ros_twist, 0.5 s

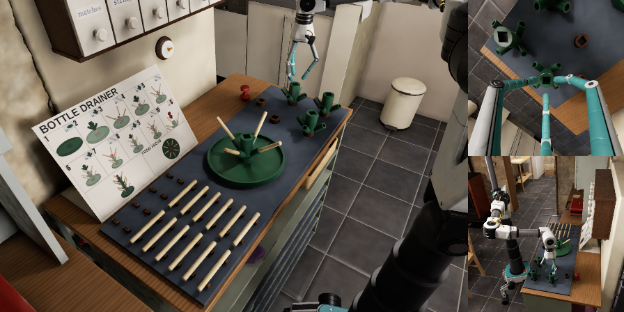R 356 -674 138, 0 0 -100, 100 -8 0, 39, tips 0 -26 199, 23 13 200, -22 13 199. Camera 333 480 723, 17 -73 -66, -97 -23 0

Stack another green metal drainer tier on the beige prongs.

twist: {linear: {x: 0.002, y: 0.002, z: -0.074}, angular: {x: 0.00, y: 0.00, z: 0.02}}
gripper: {position: 0.052}
thumb: {thumb_x: 0.000, thumb_y: -0.014, thumb_z: 0.000}
index: {index_x: 0.010, index_y: 0.007, index_z: 0.000}
middle: {middle_x: -0.012, middle_y: 0.005, middle_z: -0.001}
